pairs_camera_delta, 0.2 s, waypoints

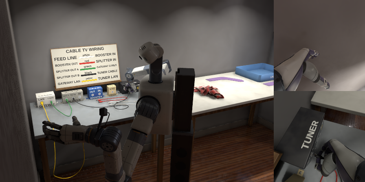R -89 7 2278, -58 65 49, 80 35 49, 2, tips 18 33 107, 19 55 108, 7 44 64, -10 43 57, -21 41 52. L -296 118 992, -63 -29 72, 77 -14 62, 96, tips 15 12 123, 21 -106 124, 4 -106 125, -13 -107 122, -28 -104 102. Base. Camera 849, 0 -93 -36

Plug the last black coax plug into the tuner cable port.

R: position x=-4 y=-3 z=+7 rotation rx=+0.1 ry=+0.0 rz=+0.1 grip=-2 thumb thumb_x=+0 thumb_y=+5 thumb_z=-2 index index_x=+2 index_y=-10 index_z=-5 middle middle_x=+0 middle_y=+0 middle_z=+0 ring ring_x=+0 ring_y=+0 ring_z=+0 little little_x=+0 little_y=+1 little_z=-1 | L: position x=+0 y=+0 z=+0 | base forward=+0 left=+0 turn_left=+0.0
